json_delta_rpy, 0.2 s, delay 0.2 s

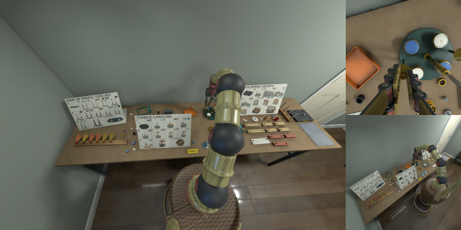R 621 -412 138, -1 1 -100, -50 -87 0, 10. Base. Camera 49 159 938, 57 -22 -79, -36 -93 0

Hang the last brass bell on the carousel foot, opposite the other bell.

{"arm": {"position": {"x": 0.6, "y": -0.7, "z": -5.2}, "rotation": {"roll": -0.1, "pitch": -0.4, "yaw": 0.0}, "grip": 0.05}}
